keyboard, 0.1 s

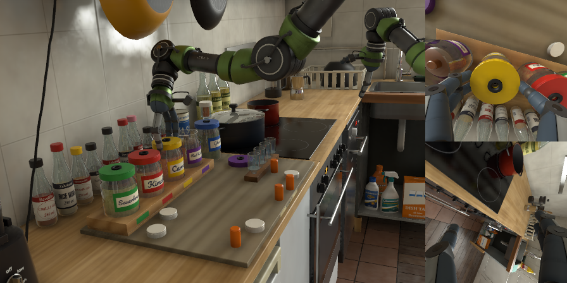R 501 230 1512, -24 65 72, -21 -76 62, 126, tips 0 -75 146, 12 74 147, -12 74 147. L -150 316 1107, 0 100 0, -26 0 -96, 74, tips 0 45 145, 12 -47 146, -12 -46 146. Base. Camera 460, -2 28 96, 100 6 0

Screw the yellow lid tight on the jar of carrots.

L> f2 e11 x15
